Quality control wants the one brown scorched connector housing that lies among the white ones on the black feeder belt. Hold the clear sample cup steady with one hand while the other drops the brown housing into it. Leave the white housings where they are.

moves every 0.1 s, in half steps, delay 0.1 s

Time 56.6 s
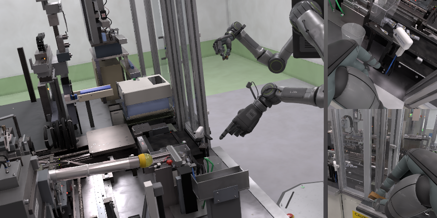C520 R570631795495575434414463465000t518545648i519566649m508554575r488551567l474550561e652658825 L547680649446565553556481580078t518509648i518379649m507448588r488452578l475453571e649626582

L490496372478458503500
L486496370480462503500
L484498369482466503500
L478500375486474502500
L473502387490480502500
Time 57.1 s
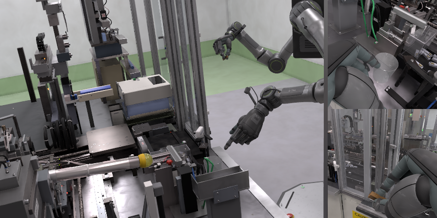C520 R570631795495575434414463465000t518545648i519566649m508554575r488551567l474550561e652658825 L544680621434570527532494595078t518509648i518379649m507448588r488452578l475453571e645615576

L471502405492488502500
L472502425496492502500
L478500447
hold
L496498488498498500500
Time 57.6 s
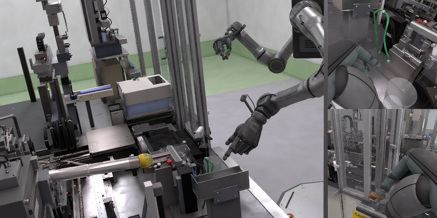C520 R570631795495575434414463465000t518545648i519566649m508554575r488551567l474550561e652658825 L538681602431570518524499597078t518509648i518379649m507448588r488452578l475453571e637602572

hold
hold
hold
hold
hold
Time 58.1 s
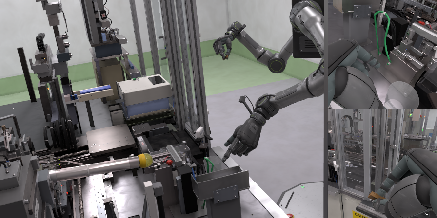C520 R570631795495575434414463465000t518545648i519566649m508554575r488551567l474550561e652658825 L537681600431570517523500597078t518509648i518379649m507448588r488452578l475453571e636601572

L504496502
hold
hold
L504498502
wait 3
Rt502513496 Li501499500m500500505r500500501
Lt500502500i504498500m499497524r500503514l501503506
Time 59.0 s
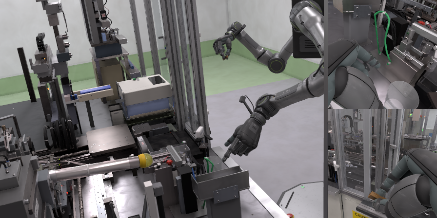C520 R570631795495575434414463465000t518545648i519566649m508554575r488551567l474550561e652658825 L537681600431570516523500597078t518509648i518379649m507448588r488452578l475453571e636602572

Lt500503499i506497499m497471549r498492544l501500530
Lt500503499i506498500m498444551r496448563l496473554
Lm499434533r495423548l490432546
Lm500462512r499434519l491431521
Lm500479501r501473500l496458499
